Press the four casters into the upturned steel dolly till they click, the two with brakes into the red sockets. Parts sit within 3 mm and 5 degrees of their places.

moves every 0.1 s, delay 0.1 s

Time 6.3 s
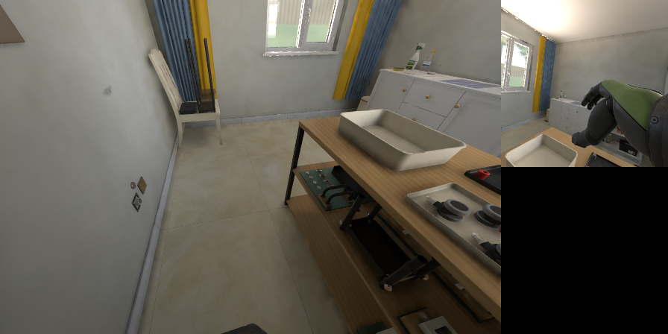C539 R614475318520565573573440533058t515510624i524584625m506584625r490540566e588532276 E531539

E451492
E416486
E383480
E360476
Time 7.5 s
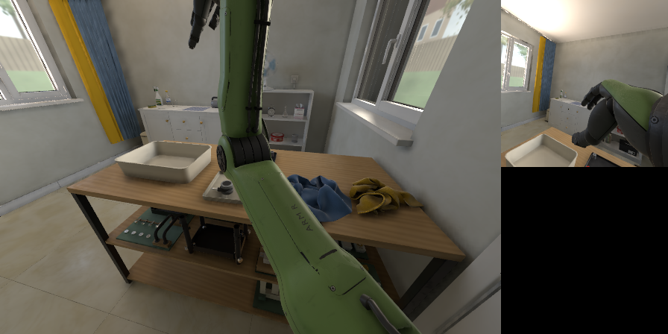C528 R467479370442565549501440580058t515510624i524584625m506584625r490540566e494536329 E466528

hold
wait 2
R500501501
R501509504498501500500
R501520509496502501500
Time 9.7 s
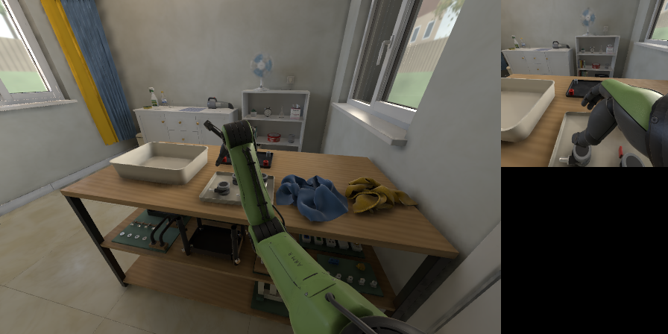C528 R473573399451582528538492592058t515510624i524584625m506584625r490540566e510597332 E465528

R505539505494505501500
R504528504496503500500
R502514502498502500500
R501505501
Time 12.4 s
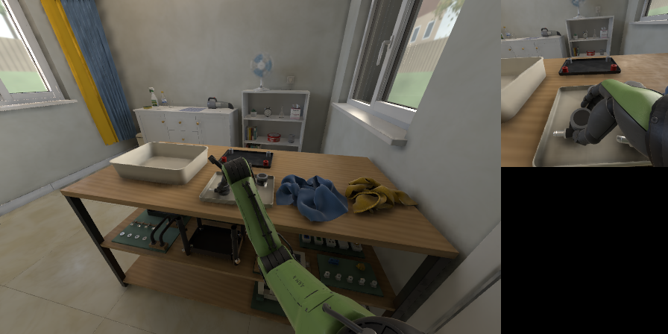C528 R472599396447581526545500589049t515515624i524579625m506580625r490540566e517615322 E465528

Rt500499500i500500501m500496500
Rt499500500i500499500m500500501
Rt501514498i499493499m500495499r500500499
Rt502528494i499486497m500489497r500500497
Rt503536489i498482496m499484494
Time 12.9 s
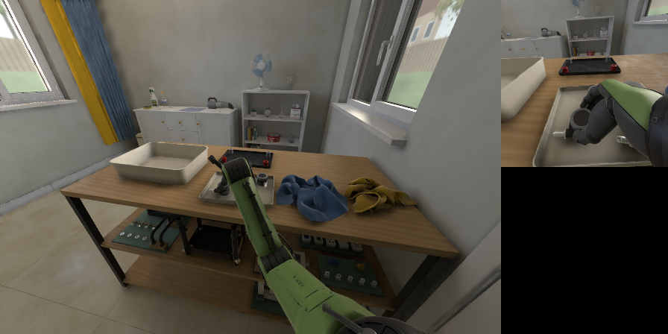C528 R472599396447581526545500589046t515516624i524577626m506577625r490540566e517615322 E465528

Rt503534490r500500497
Rt503535489i498480496m500482495r500500497
hold
Rm500483495r500500497
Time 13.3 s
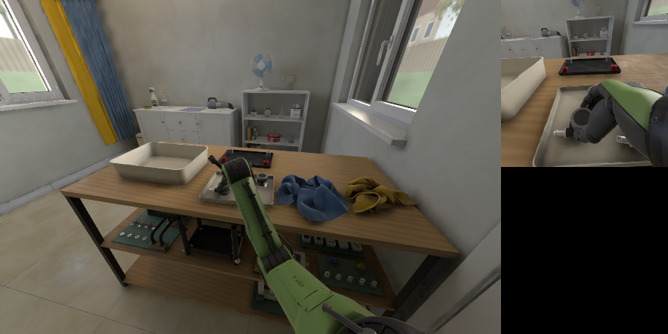C528 R472599396447581526545500589043t515518624i523576625m506576625r490540562e517615322 E465528

hold
R500498500r500501497
R500490500
R500479501
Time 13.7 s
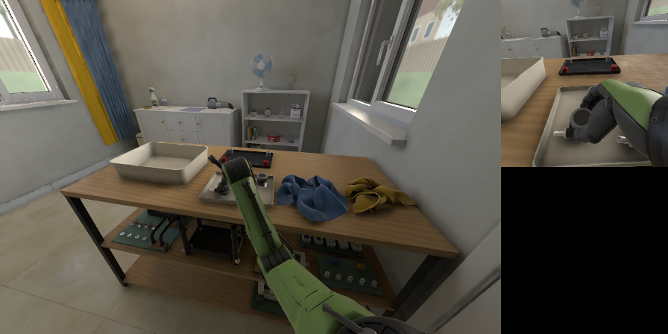C528 R472598396448581526545500589042t515518624i524576626m506576625r490541558e517615322 E465528

R499469506502499500500t504535489r500501499
R497465514503497499500
R494465528507494497500
R491467540512491494500r500501499
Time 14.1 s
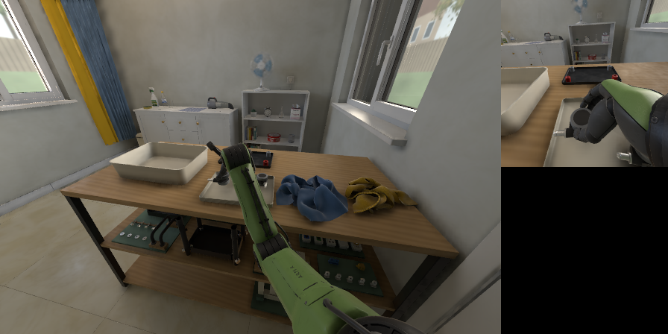C528 R471586400448581527543497590042t515518624i524576626m506576625r490542557e514608326 E465528

R494469543516489490500
R500469537517488487500
R508467526518489483500
R513465517517490481500
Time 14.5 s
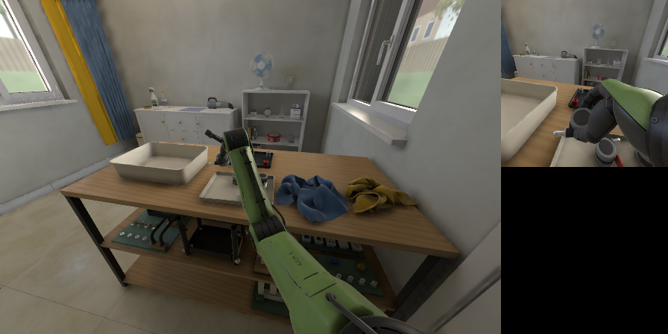C528 R470573417455582536526473593042t515518624i524576626m506576625r490543556e511597332 E465528

R517461516517491480500
R518459518517492481500
R516462520515494483500
R513468519513495485500
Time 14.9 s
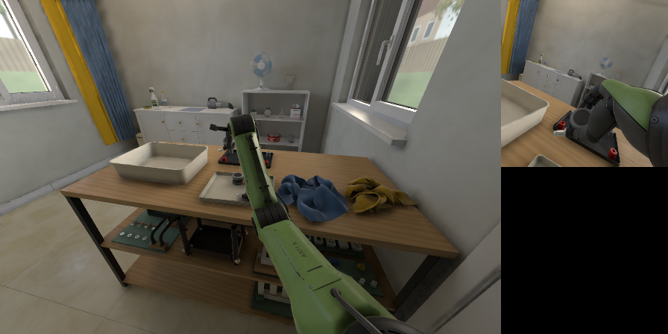C528 R478556425475581553501446584042t515518624i524576626m506576625r490543556e513586337 E465528

R508475515510496488500
R505483508507497491500
R503491503
hold
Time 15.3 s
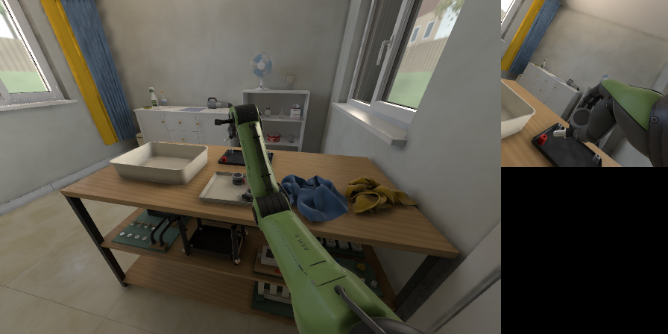C528 R481549430483578560489438578042t515518624i524576626m506576625r490543556e513581338 E465528

hold
hold
B500500505
B500500516
B500500526
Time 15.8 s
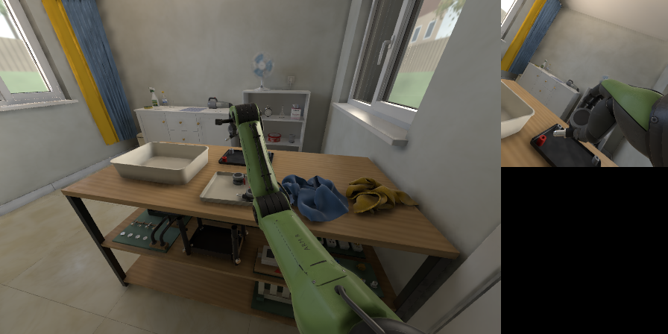C528 R481548430483578560490438578042t515518624i524576626m506576625r490543556e513581338 E465528

R498500500 B500500525
B502500513
R502499500 B509500503
B522500499
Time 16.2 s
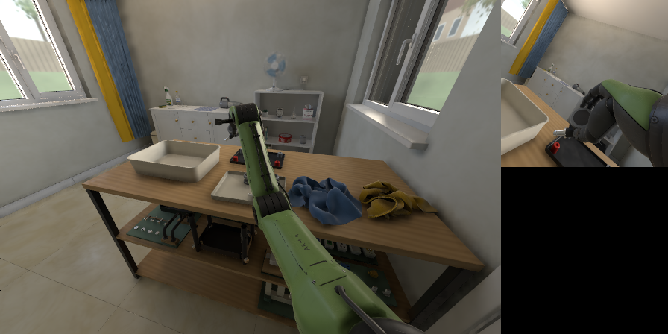C528 R481548430483578560490438578042t515518624i524576626m506576625r490543556e513581338 E465528

B536500499
B548500499
B558500500
B564500500
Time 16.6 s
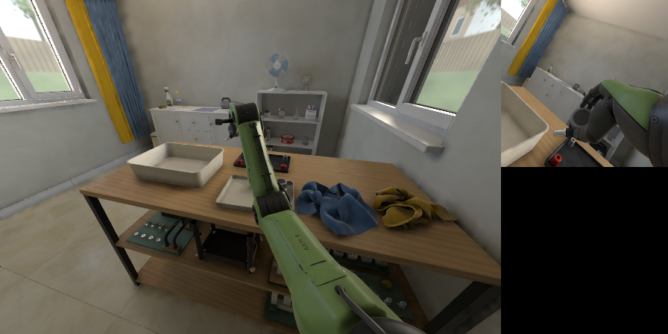C528 R481548430483578560490438578042t515518624i524576626m506576625r490543556e515581336 E465528

B566500500
R499500500 B564500499
B560500500
B552500500
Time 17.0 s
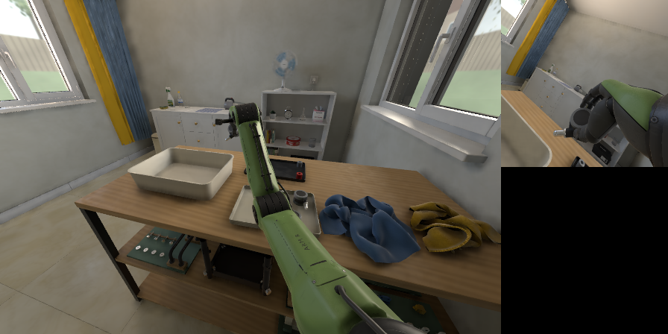C528 R481548430483578560490438578042t515518624i524576626m506576625r490543556e515581335 E465528

B542500500
B528500500
B514500500
hold
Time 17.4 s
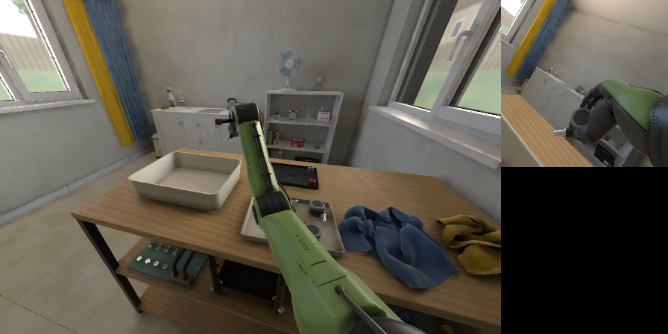C528 R481549430483578560490438578042t515518624i524576626m506576625r490543556e514580337 E465528

hold
hold
hold
hold
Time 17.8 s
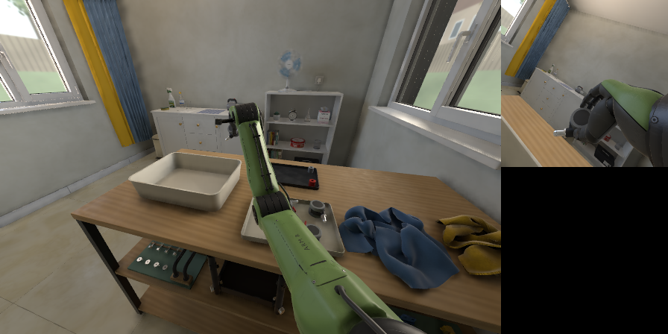C528 R481548430483578560490438578042t515518624i524576626m506576625r490543556e513581338 E465528

hold
R504503504500500496500
R508508510501499491500
R514514515502499486500
R519519518503498482500
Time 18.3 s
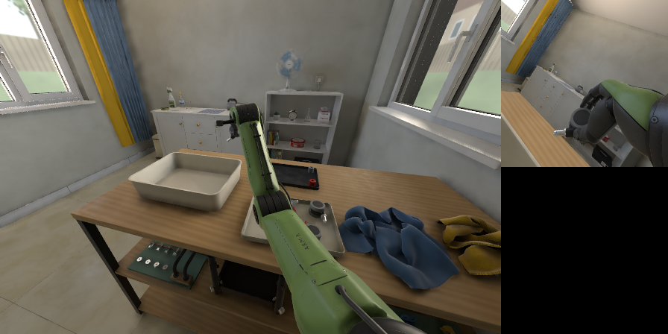C528 R482550432487579560486438577042t515518624i524576626m506576625r490543556e514580338 E465528

R524524523504498478500
R526527526504497475500
R529528528503497473500
R529527527503496473500
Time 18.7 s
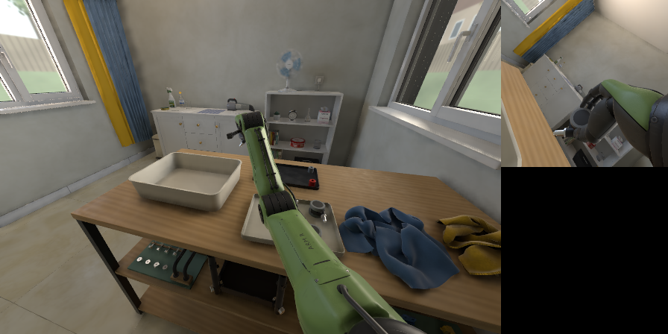C528 R492559441508577564465442574042t515518624i524576626m506576625r490543556e518581339 E465528

R530527524503496473500
R530529521503496474500
R526530517504497477500
R520529513505497481500
